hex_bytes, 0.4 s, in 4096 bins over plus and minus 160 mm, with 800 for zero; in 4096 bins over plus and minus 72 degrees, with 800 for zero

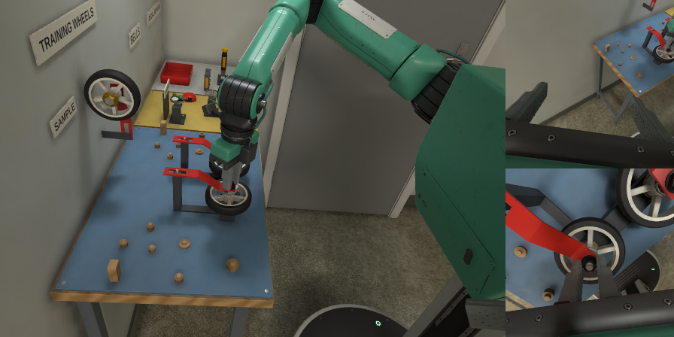R 11 487 581, -1 100 -1, 57 1 82, 19. L 172 205 82, -72 59 37, 56 18 81, 110. Base. Camera 1413, 8 61 79, 99 -13 0

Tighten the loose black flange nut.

8097FA8007FF806843FFD800800800800800800000800800800
